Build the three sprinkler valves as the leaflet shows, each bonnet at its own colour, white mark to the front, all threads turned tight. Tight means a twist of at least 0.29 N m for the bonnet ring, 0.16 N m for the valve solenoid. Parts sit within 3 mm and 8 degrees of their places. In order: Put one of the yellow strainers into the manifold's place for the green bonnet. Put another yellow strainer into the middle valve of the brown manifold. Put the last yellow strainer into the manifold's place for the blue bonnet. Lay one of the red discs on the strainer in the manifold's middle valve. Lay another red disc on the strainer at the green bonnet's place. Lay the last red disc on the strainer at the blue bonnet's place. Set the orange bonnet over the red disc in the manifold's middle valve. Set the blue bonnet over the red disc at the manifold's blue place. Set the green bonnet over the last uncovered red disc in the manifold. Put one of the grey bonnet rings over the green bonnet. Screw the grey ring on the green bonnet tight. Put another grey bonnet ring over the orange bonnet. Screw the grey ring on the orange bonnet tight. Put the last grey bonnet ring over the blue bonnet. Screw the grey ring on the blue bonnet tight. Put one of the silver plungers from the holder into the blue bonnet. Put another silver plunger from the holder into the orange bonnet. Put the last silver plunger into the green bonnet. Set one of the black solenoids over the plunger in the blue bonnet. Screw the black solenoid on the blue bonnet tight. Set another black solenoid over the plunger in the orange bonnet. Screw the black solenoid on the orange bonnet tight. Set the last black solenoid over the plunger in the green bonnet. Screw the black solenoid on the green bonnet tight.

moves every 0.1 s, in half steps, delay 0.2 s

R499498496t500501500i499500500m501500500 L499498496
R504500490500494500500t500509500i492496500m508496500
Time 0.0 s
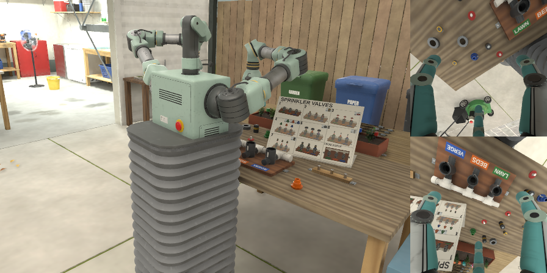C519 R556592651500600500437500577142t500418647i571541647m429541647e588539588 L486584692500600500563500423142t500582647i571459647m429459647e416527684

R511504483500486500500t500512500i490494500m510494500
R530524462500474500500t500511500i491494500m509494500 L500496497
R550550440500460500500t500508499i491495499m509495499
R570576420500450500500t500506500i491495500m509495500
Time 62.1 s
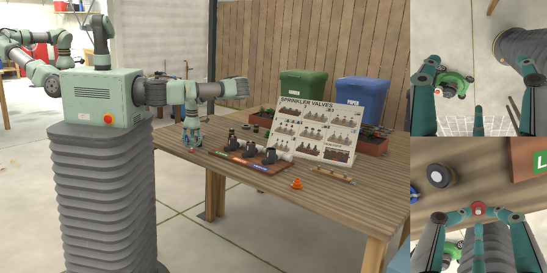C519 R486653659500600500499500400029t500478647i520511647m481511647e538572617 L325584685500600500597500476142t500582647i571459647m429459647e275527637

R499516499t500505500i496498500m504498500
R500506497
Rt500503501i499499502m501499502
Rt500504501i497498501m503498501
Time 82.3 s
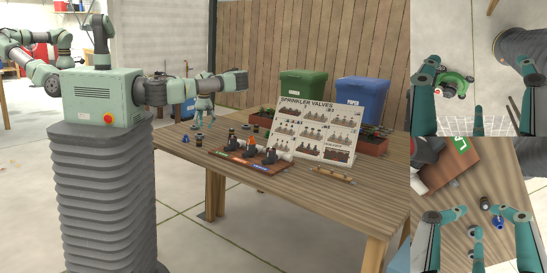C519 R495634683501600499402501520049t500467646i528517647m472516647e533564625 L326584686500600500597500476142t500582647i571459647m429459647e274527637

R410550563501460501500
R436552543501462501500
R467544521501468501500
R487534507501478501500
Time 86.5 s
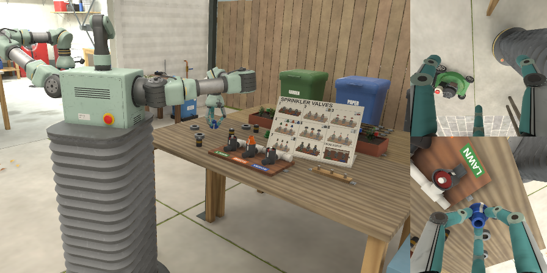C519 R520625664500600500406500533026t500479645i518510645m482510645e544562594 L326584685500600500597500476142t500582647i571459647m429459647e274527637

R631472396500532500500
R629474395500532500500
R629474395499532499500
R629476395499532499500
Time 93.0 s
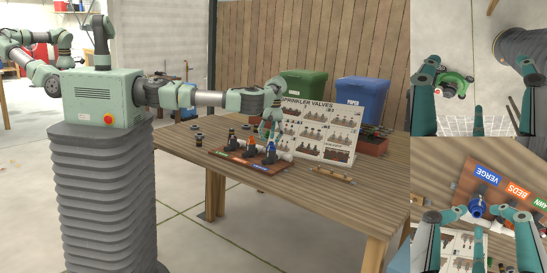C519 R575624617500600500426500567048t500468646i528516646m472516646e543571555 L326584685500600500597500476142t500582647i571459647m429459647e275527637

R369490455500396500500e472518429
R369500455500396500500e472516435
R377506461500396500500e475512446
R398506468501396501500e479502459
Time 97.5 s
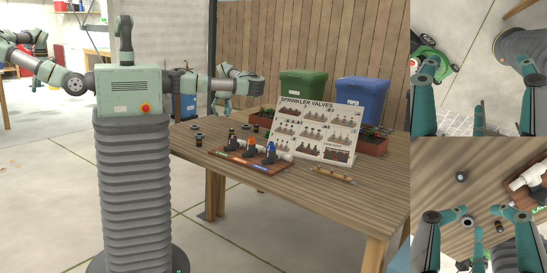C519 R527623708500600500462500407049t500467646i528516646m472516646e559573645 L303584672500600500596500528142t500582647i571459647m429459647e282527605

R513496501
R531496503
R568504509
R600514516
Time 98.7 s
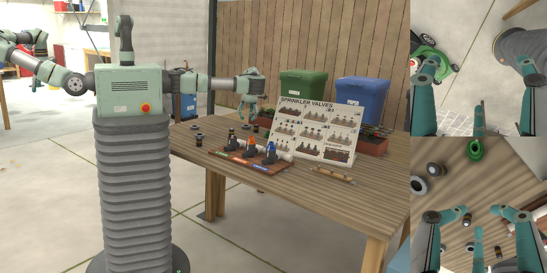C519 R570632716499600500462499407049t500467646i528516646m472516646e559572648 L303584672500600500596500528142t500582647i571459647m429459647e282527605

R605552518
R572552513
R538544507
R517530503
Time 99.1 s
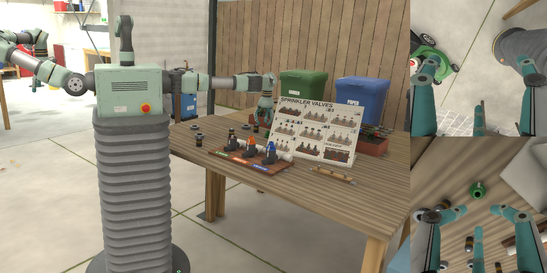C519 R591641720499600499462499407049t500467646i528516646m472516646e557572661 L303584672500600500596500528142t500582647i571459647m429459647e282527605

R504516499
R500506497
hold
hold
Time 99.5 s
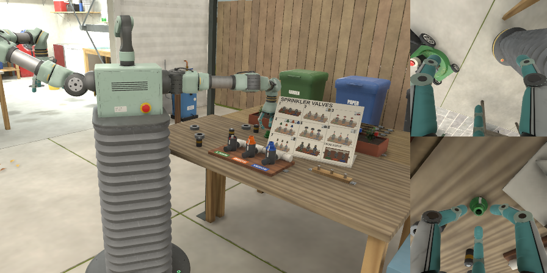C519 R595646721500600500462500407049t500467646i528516646m472516646e557572664 L303584672500600500596500528142t500582647i571459647m429459647e282527605

R499498499
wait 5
R497494497
hold
hold
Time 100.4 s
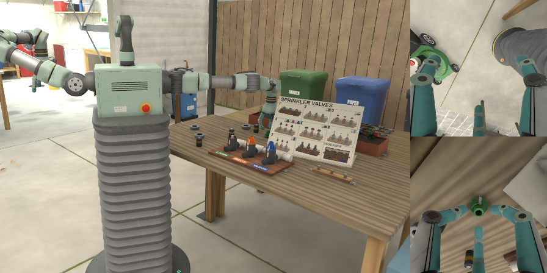C519 R594647721500600500462500407049t500467646i528516646m472516646e557572664 L303584672500600500596500528142t500582647i571459647m429459647e282527605

hold
R497518497
R497538497t500503500i497499500m503498500
R497548497t500504500i497498500
R499540499t500508500i493496500m507496500
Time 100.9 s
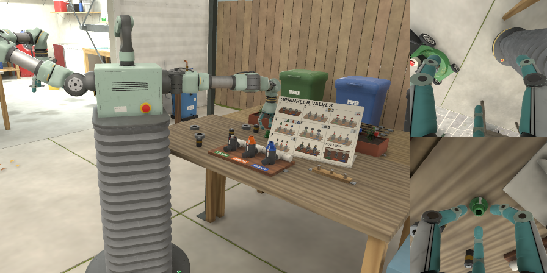C519 R594648721500600500462500407049t500467646i528516646m472516646e556573664 L303584672500600500596500528142t500582647i571459647m429459647e282527605

R499524499t500511500i491495500m510494500
Rt500511500i490495500m509495500
Rt500502499i497498499m503498499
Rt500506497i491495496m509495496
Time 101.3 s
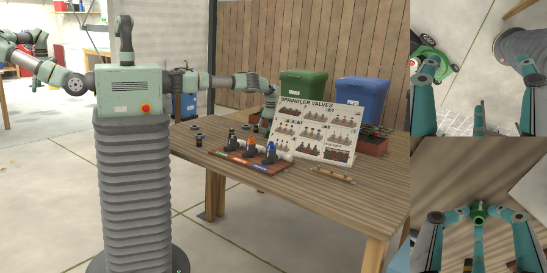C519 R594655721500600500462500407031t500477646i521512646m480512647e556573667 L303584672500600500596500528142t500582647i571459647m429459647e282527605

Rt500511494i485490491m516491491
R496496499500502500500t500514494i482489491m518490490
R486482500500508500500i483490491
R470468504500518500500m516491491
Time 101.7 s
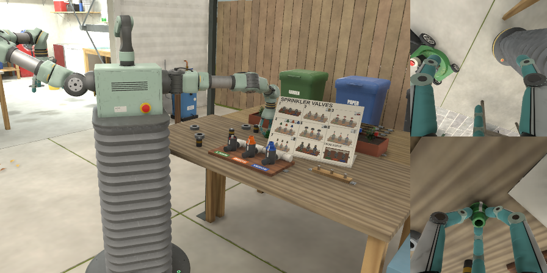C519 R594655721500600500462500407026t500479646i519511645m482510646e556573667 L303584672500600500596500528142t500582647i571459647m429459647e282527605

R435454511500536500500
R398448519500550500500e507504456
R367448527500560500500
R353448533501562499500
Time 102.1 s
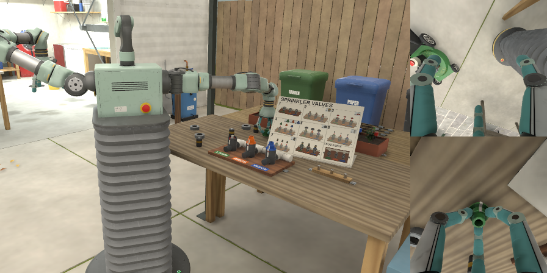C519 R588651722500600500451500413026t500479646i519511645m482510645e557573661 L303584672500600500596500528142t500582647i571459647m429459647e282527605

R347452533500564500500
R346454532500564500500
R347454533500566503500
R348450537500566503500
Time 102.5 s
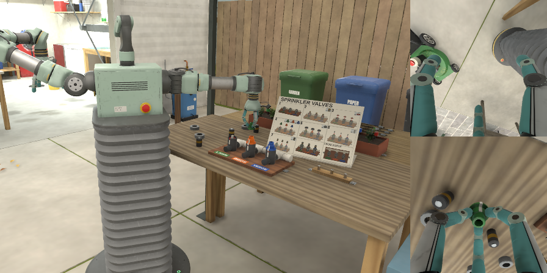C519 R564643728501600500424501436026t500479646i519511645m482510645e558573659 L303584672500600500596500528142t500582647i571459647m429459647e282527605

R351444543500566503500
R355438547500564500500
R365432551500564500500
R378430556500564500500
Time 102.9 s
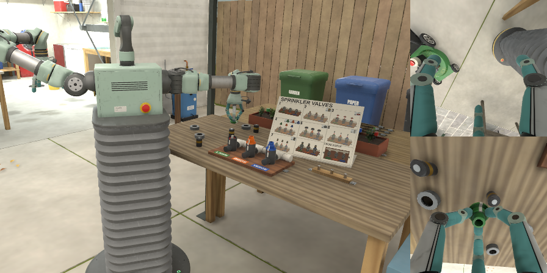C519 R539635734500600500405500468026t500479646i519511645m482510645e556571668 L303584672500600500596500528142t500582647i571459647m429459647e282527605

R401436550499564501500
R422446541499564501500i484489491m516491492
R446462528499558501500e474480551
R463474517501548501500e481482532
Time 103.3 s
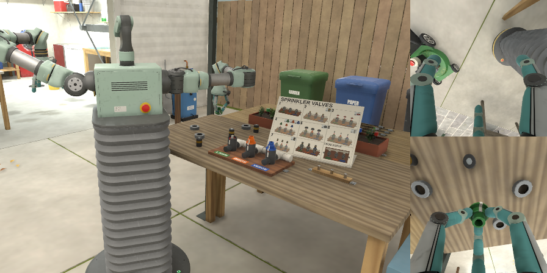C519 R519624743501600500400501504026t500479646i519511645m482510645e550568682 L302584672500600500596500528142t500582647i571459647m429459647e282527605

R480486508501530501500
hold
R499496499
hold
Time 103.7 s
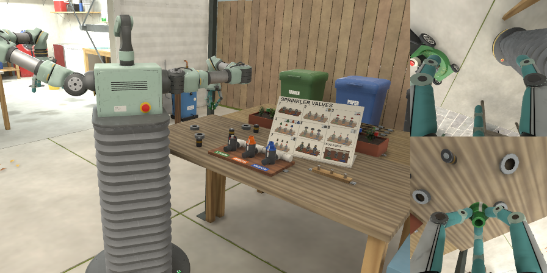C519 R512620746500600500405500530026t500479646i519510645m483510645e549565686 L303584672500600500596500528142t500582647i571459647m429459647e282527605

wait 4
R501498499
hold
hold
R500498497
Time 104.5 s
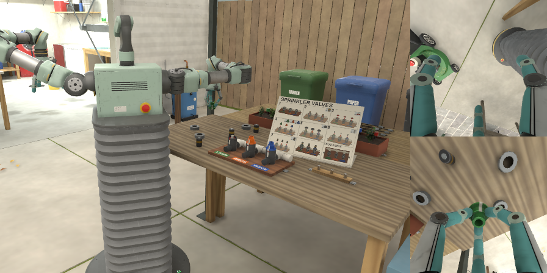C519 R513620746500600500405500531026t500479646i519510645m483510645e549565686 L303584672500600500596500528142t500582647i571459647m429459647e282527605

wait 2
B500501497
B501504490
B502508478
B504512465
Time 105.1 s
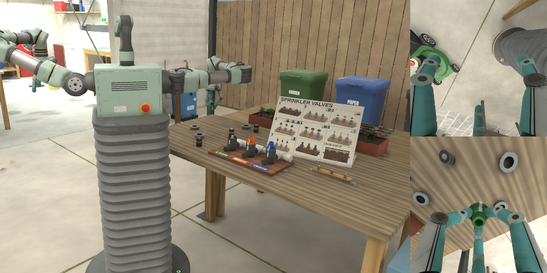C519 R514620745500600500405500532026t500479646i519510645m483510645e549565684 L303584673500600500596500527142t500582647i571459647m429459647e282527606

B505516453
B506520443
B507523435
Rt500514494m515491492 B509525427
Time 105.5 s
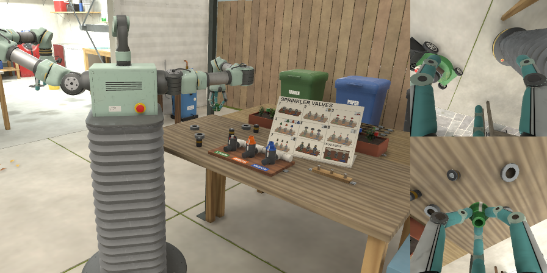C519 R522620733500600500410500543026t500479646i519510645m483510645e549565668 L304584687500600500599500515142t500582647i571459647m429459647e275527623

B510527422
B510528418
B510529417
B510529417
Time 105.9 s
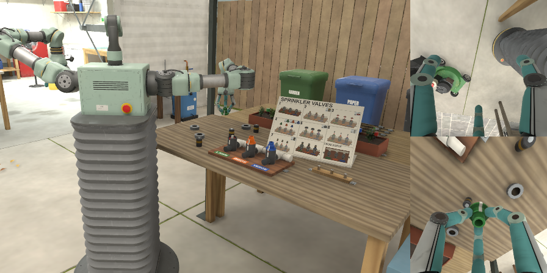C519 R533620709500600500421500561026t500479646i519510645m483510645e546565640 L310584711500600500600500493142t500582647i571459647m429459647e268527655

B509528419
B508526423
B508524430
B507522438
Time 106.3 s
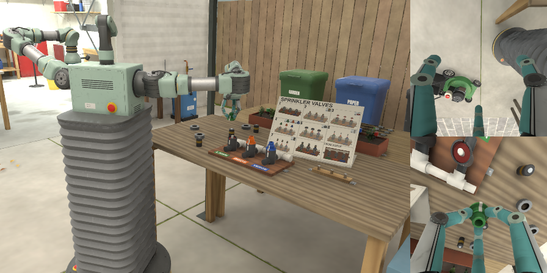C519 R538620682500600500437500578026t500479646i519510645m483510645e535565611 L321584735500600499596500471142t500582647i571459647m429459647e268527689

B506519447
B505515457
B504511468
B502506481
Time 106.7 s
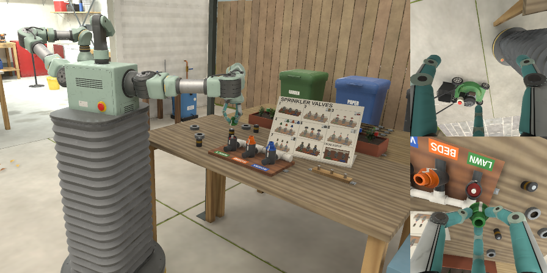C519 R538620663500600500450500587026t500479646i519510645m483510645e524565593 L332584749500600499590500456142t500582647i571459647m429459647e272527712

hold
hold
hold
hold
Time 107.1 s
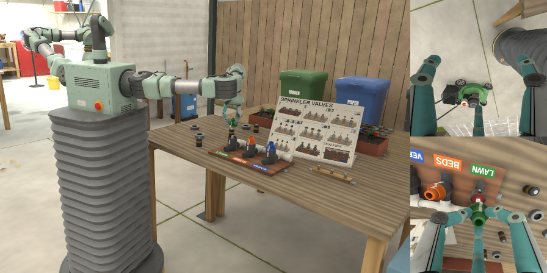C519 R538620659500600500453500588026t500479646i519510645m483510645e521565590 L335584751500600500588500453142t500582647i571459647m429459647e274527717

hold
hold
R494518497
R492540494500502500500
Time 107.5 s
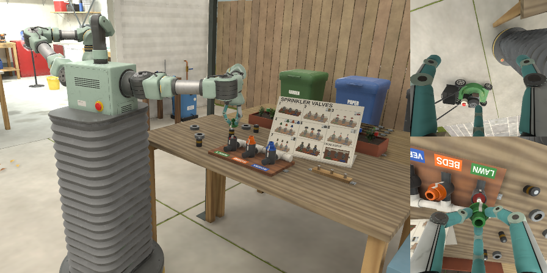C519 R538620659500600500453500588026t500479646i519510645m483510645e522565590 L336584751500600500588500453142t500582647i571459647m429459647e274527717

R493550493i484488491m514491493
R494542494500504500500
R496526496
hold
